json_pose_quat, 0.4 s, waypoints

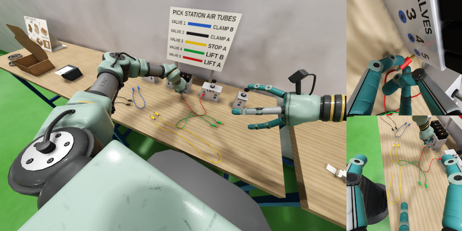R 436 -29 317, 9 81 -58, 83 -38 -40, 142, tips 0 -82 147, 71 41 147, -71 41 147. L 680 331 52, 51 -9 -86, 85 19 48, 19, tips 0 -29 101, 12 -1 145, -12 -1 145. Base. Head 33 52. Camera 90 41 606, 52 33 -79, 54 -84 0
{"right": {"position": [0.436, -0.029, 0.317], "rotation": [0.379, -0.793, -0.405, -0.253], "gripper": 0.142, "thumb": [0.000, -0.082, 0.147], "index": [0.071, 0.041, 0.147], "middle": [-0.071, 0.041, 0.147]}, "left": {"position": [0.680, 0.331, 0.052], "rotation": [0.231, 0.623, 0.735, 0.133], "gripper": 0.019, "thumb": [0.000, -0.029, 0.101], "index": [0.012, -0.001, 0.145], "middle": [-0.012, -0.001, 0.145]}, "base": [0.000, 0.000, 0.000], "head": [0.569, 0.905]}

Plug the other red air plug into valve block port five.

{"right": {"position": [0.436, -0.029, 0.318], "rotation": [0.379, -0.792, -0.405, -0.253]}, "left": {"position": [0.690, 0.333, 0.052], "rotation": [0.227, 0.624, 0.736, 0.131], "gripper": 0.004, "thumb": [0.000, -0.028, 0.102], "index": [-0.003, 0.000, 0.138], "middle": [0.004, 0.000, 0.138]}}
